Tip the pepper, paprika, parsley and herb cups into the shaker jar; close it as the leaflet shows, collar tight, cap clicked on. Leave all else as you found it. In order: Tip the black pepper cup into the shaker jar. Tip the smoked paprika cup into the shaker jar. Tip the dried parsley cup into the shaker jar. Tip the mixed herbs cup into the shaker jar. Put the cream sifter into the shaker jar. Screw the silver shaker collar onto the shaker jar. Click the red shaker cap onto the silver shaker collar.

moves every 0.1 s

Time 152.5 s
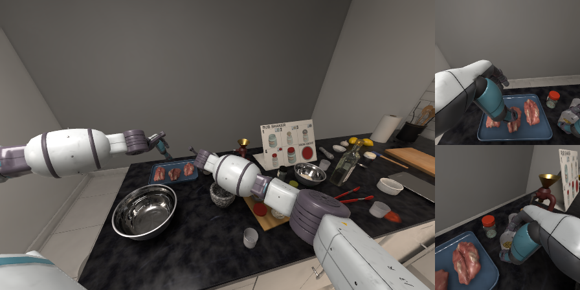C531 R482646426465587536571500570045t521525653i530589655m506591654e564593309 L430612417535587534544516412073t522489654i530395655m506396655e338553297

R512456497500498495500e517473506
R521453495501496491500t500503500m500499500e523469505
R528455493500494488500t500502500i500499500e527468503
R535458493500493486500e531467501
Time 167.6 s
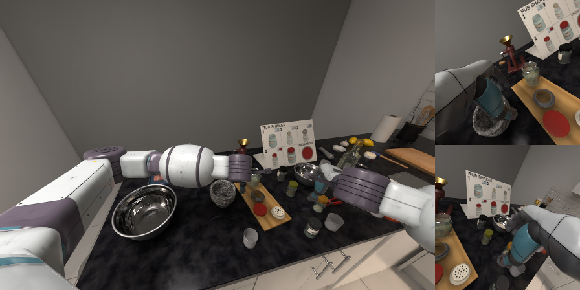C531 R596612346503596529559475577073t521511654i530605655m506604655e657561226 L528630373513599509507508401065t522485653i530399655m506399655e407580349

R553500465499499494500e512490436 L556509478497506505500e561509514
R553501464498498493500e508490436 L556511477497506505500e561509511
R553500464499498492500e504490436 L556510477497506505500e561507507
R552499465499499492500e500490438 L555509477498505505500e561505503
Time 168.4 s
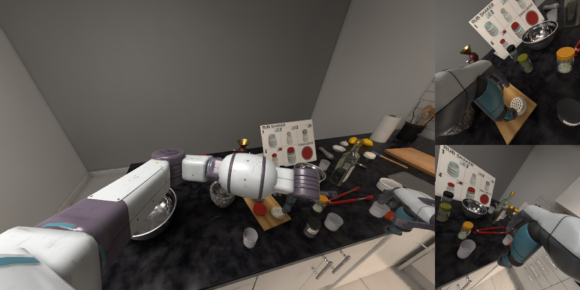C531 R636612318521594526549467580073t521511654i530605655m506604655e659554178 L570638354500600500491500400065t522485653i530399655m506399655e454585354

R510499494 L510500498500501500500
hold
L499501500
hold
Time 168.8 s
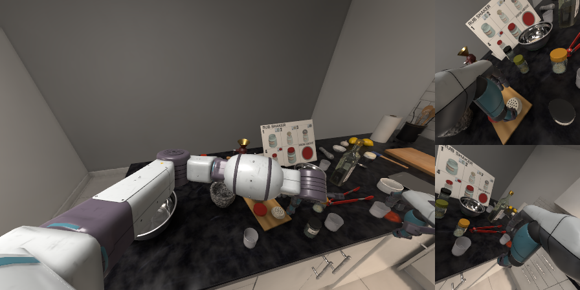C531 R639612316522594526548466581073t521511654i530605655m506604655e658553175 L573638353500600500490500400065t522485653i530399655m506399655e458586353

hold
L499505500
L497512500
L495521501
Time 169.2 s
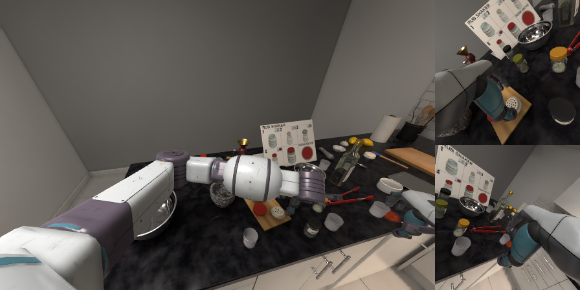C531 R639612316522594526548466581073t521511654i530605655m506604655e658553175 L573640353500600500490500400065t522485653i530399655m506399655e457587353

L494527501
L496527500e496510497
L498522500500500500500
L499515500
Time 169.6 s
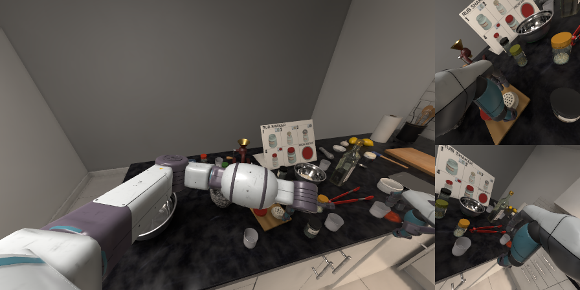C531 R639612316522594526548466581073t521511654i530605655m506604655e659553174 L571650354500600500490500400065t522485653i530399655m506399655e455591351

L500510499
L500503500
hold
hold
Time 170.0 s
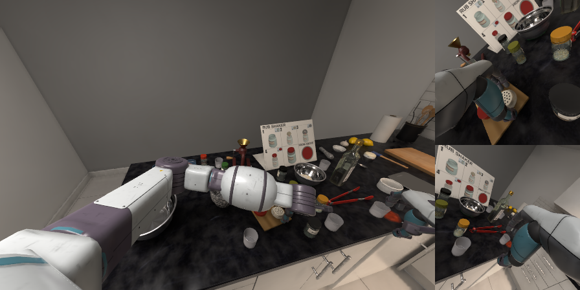C531 R639612316522594526548466581073t521511654i530605655m506604655e658553175 L571654353500600500490500400065t522485653i530399655m506399655e455593351

hold
Lt500497500i500503500m500504500
Lt500493500i500507500m500507500
Lt500490500i500510500m500510500
Lt499489500i500511500m500511500
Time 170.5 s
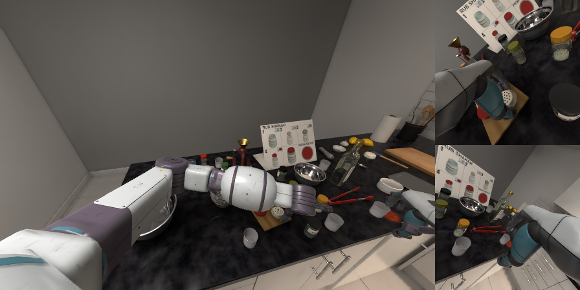C531 R639612316522594526548466581073t521511654i530605655m506604655e658553175 L571654353500600500490500400053t522479653i530406655m506406655e455593351

Lt499490500i500511500m500511500
Lt500491500i500506500m500506500
L500501500t500500499i500501500m500502499
Lt500495498i500503499m500504498
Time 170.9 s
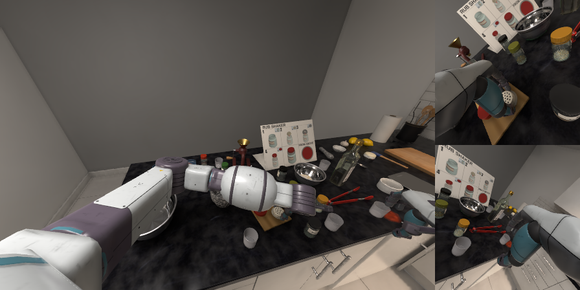C531 R639612316522594526548466581073t521511654i530605655m506604655e658553175 L571653354500600500490500400041t522474654i530414655m506411656e455593351

Lt501488497i500507498m500506497
Lt501483497i500510498m500507498
Lt501484497i500508498
Lt501484497i500509498m500508498
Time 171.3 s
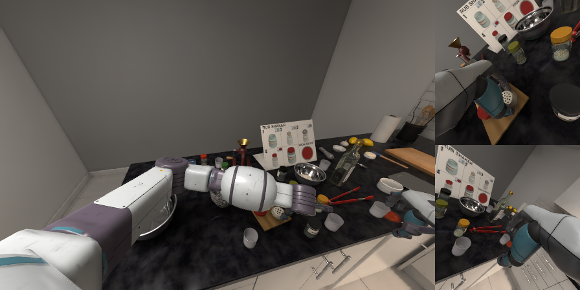C531 R639612316522594526548466581073t521511654i530605655m506604655e658553175 L571653354500600500490500400040t522473653i530416654m506411655e455593351

Lt500486498i500508498
Lt500489498i500507498m500507498
hold
L500499500t500486497i500508498m501508498
L500496500t501484497i499509498
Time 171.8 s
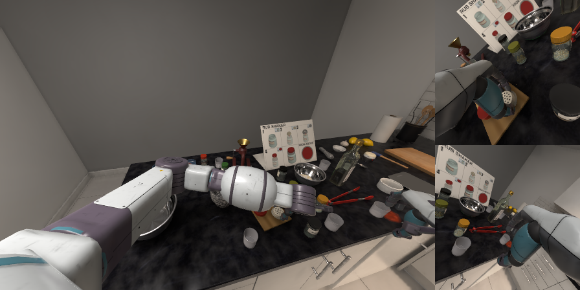C531 R639612316522594526548466581073t521511654i530605655m506604655e658553175 L571653354500600500490500400040t522473653i530416654m505411655e455593351

L500488500t501486498i499508499
L500479500t500489498i499506499m500507498
L500468500e501483505
L500459501e502478507
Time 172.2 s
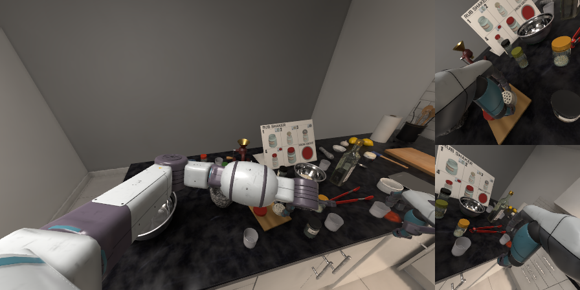C531 R639612316522594526548466581073t521511654i530605655m506604655e658553175 L571647353500600500490500400039t522473653i530416655m505411656e455589352

L497455506t500488498i500507498m501508497e498476508
L491462513e491480507
L484470525t501486497i500509497e481482507
L476480536t501484497m500509497e472485505
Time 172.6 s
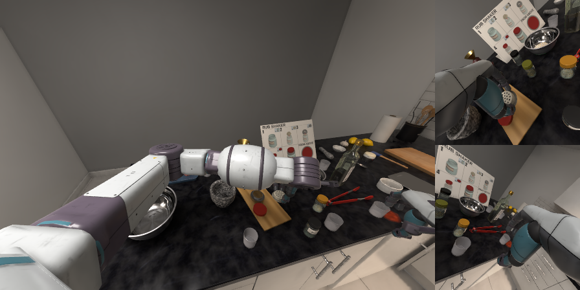C531 R639612316522594526548466581073t521511654i530605655m506604655e658553175 L567628360500600501490501400039t521473653i530416654m506411655e451580355

L471489543e466489504
L469492547t501487498i499507499m500508498e464490502
L469495548t500489498i499506499m501507498e465491500
L469493548t500488498e467490499
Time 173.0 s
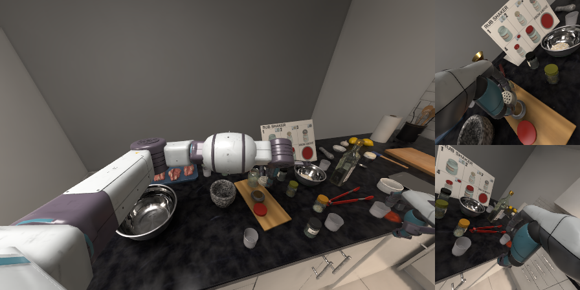C531 R639612316522594526548466581073t521511654i530605655m506604655e659553174 L557625376500600500490500400039t522473653i530416654m505411655e437575356

L470495545t500486497i500508498m501508497e470492499
L473497540t501485497i500509498m501509497e475495498
L480499531t501484497e482497498
L487499520e489497499
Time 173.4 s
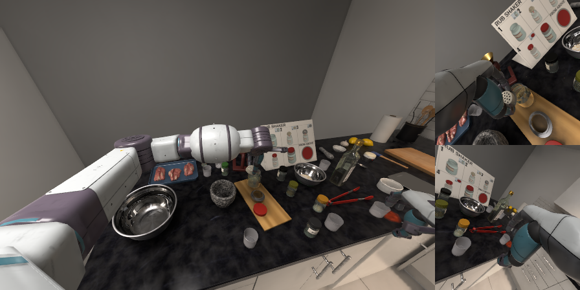C531 R639612316522594526548466581073t521511654i530605655m506604655e659553175 L545623395500600500490500400039t521473653i530416655m506411656e426572356

L493503510
L498502504
hold
hold
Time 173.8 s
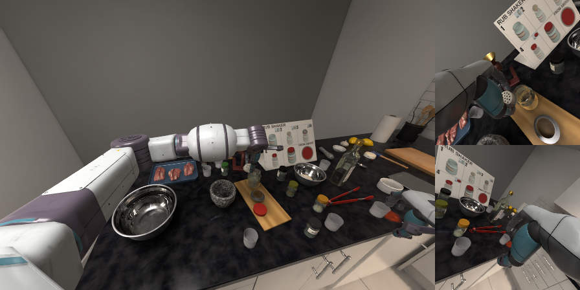C531 R639612316522594526548466581073t521511654i530605655m506604655e658553174 L543623399500600500490500400039t521473653i530416655m506411656e424572356

L500501500
hold
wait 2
L512502503504500500500
L524504506508500500500
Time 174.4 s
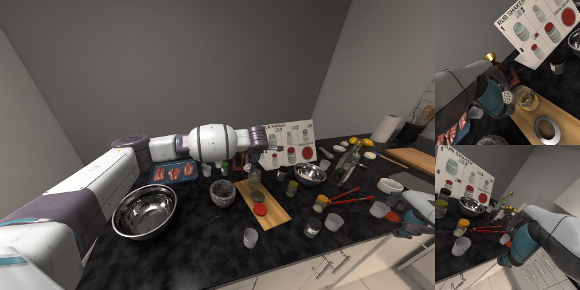C531 R639612316522594526548466581073t521511654i530605655m506604655e659553175 L544624400500600503490503400039t521473653i530416655m506411656e426573356

L527508505509500500500
L522510504509500499500
L512512503506500499500
L503511501
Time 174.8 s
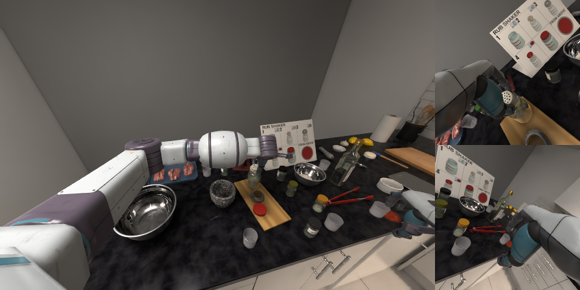C531 R639612316522594526548466581073t521511654i530605655m506604655e658553175 L553628402501599514490514401039t521473653i530416655m506411656e433576356

L499508499
L499505498e499499500
L500502497
L500500496
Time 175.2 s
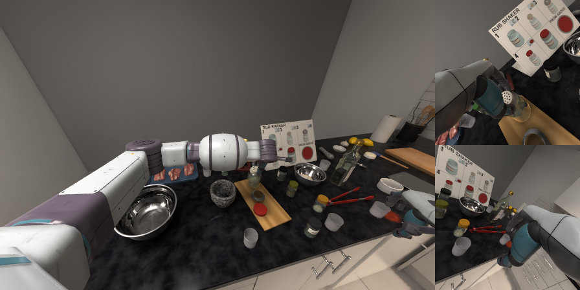C531 R639612316522594526548466581073t521511654i530605655m506604655e659553175 L553630402501599514490514401039t521473653i530416655m506411656e434576356

L500502498496500501500
L500503502492500501500
L500504505491500501500
L500504505492500500500
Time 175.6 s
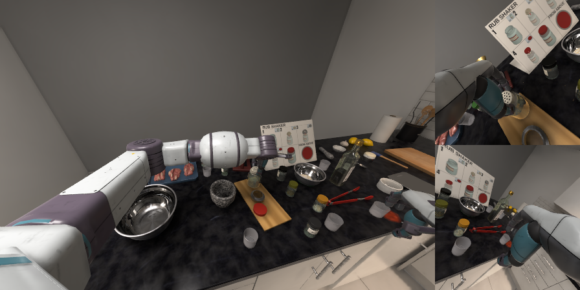C531 R639612316522594526548466581073t521511654i530605655m506604655e659553175 L553631402500600505490505401039t521473653i530416655m506411656e435576356

L500503503495500500500
L500503501
hold
hold
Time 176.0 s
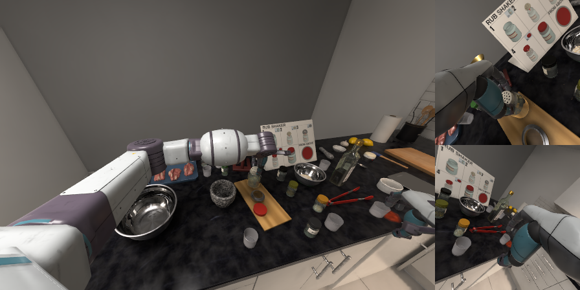C531 R639612316522594526548466581073t521511654i530605655m506604655e659553175 L553631402500600501490501400039t521472653i530416655m506411656e435576356

L500499500
L500495501
L500490501
L500487501
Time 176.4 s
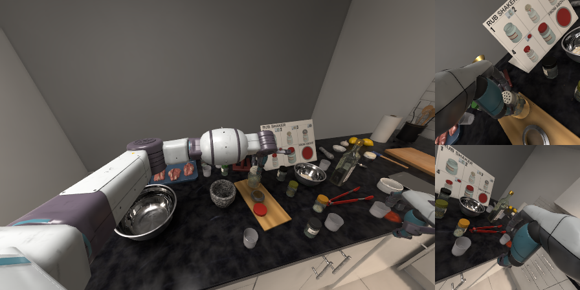C531 R639612316522594526548466581073t521511654i530605655m506604655e658553174 L553629402500600501490501400039t521472653i530416655m506411655e435576356

L500490500
L499495500
L492496500e492494500
L484495502499500500500
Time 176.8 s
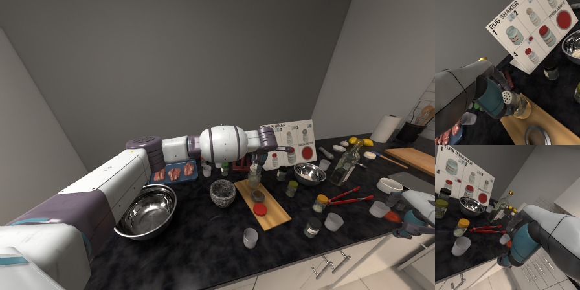C531 R639612316522594526548466581073t521511654i530605655m506604655e658553175 L552626402500600501490501400039t521472653i530416655m506411655e434574357

L479494502
L480496501
L487497500
L496498500
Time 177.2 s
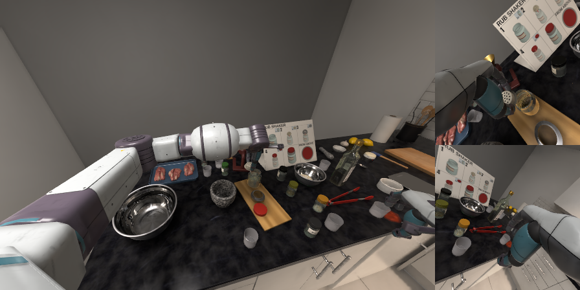C531 R639612316522594526548466581073t521511654i530605655m506604655e659553175 L545624403500600500490500400039t521472653i530416655m506411655e427573356

hold
hold
hold
hold
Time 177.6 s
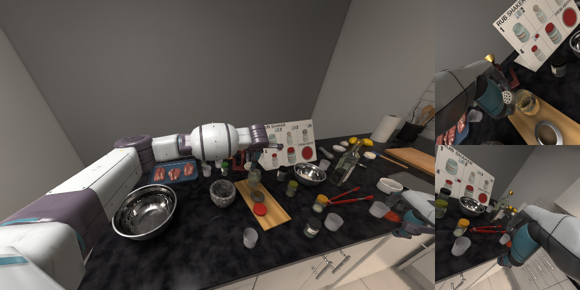C531 R639612316522594526548466581073t521511654i530605655m506604655e658553175 L544624403500600500490500400039t521472653i530416655m506411655e427573356

L510502498504500500500
L521504497508500500500
L524508495509500501500e521503502
L520510496509500501500
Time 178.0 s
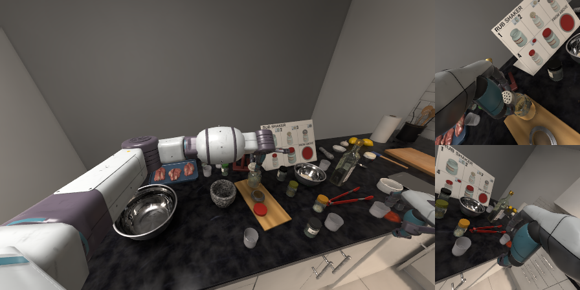C531 R640612316522594526548466581073t521511654i530605655m506604655e659553175 L550625403500600507490507401039t521472653i530416655m506411655e433574356

L511511498
L503512499
L498508500
L499505499
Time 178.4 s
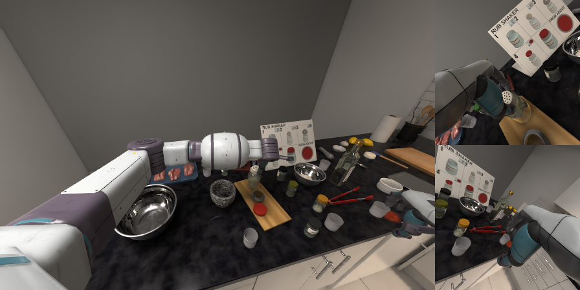C531 R639612316522594526548466581073t521511654i530605655m506604655e659553175 L554630402499599513490513401039t521472653i530416655m506411655e435576356

L500502497
L501501496
L500501498497500501500
L500503501493500501500
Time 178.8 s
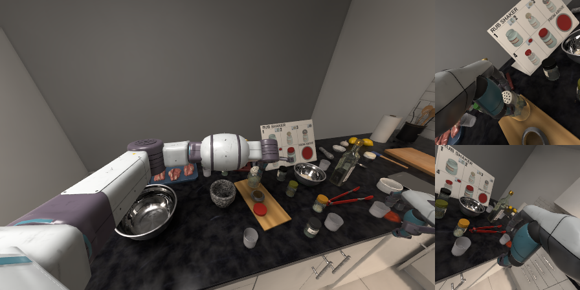C531 R639612316522594526548466581073t521511654i530605655m506604655e658553175 L554630401499599512490512401039t521472653i530416655m506411655e435577356

L500504504491500501500
L500504505492500501500
L500503503495500500500
hold
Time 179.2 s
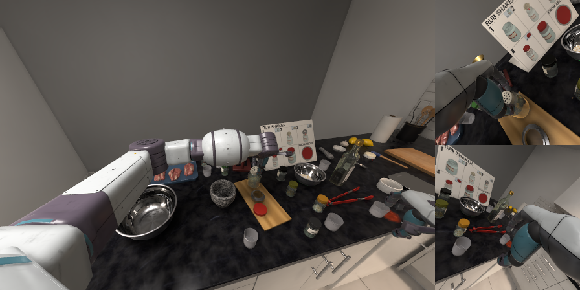C531 R639612316522594526548466581073t521511654i530605655m506604655e659553175 L554631402498600502490502400039t521472653i530416655m506411655e437576356

hold
hold
L501499500
L501495501e501493502
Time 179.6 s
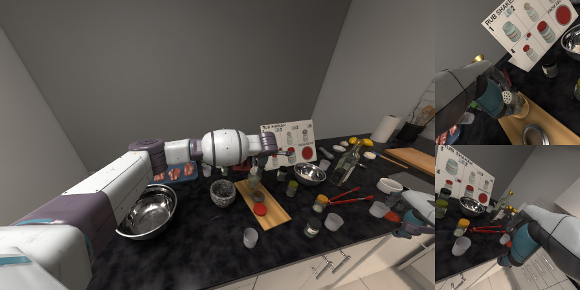C531 R639612316522594526548466581073t521511654i530605655m506604655e659553175 L554631402498600501490501400039t521472653i530416655m506411655e437577356

L501490501
L500487501
L500491500t502485497i499510497m501510496
L498495500
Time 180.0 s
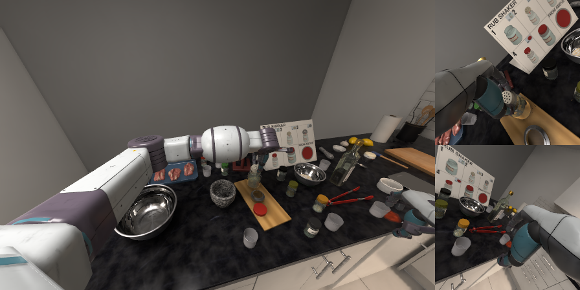C531 R639612316522594526548466581073t521511654i530605655m506604655e658553175 L554627402498600501490501400039t522472653i530416655m506412655e437574357

L491496501499500499500
L483495502499500498500
L479494502
L480495501
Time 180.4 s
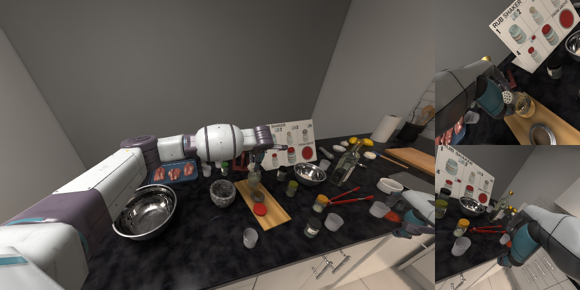C531 R639612316522594526548466581073t521511654i530605655m506604655e658553175 L548624403500600500490500400039t522473653i530416654m506412655e430573356

L488497501
L496500500
hold
hold
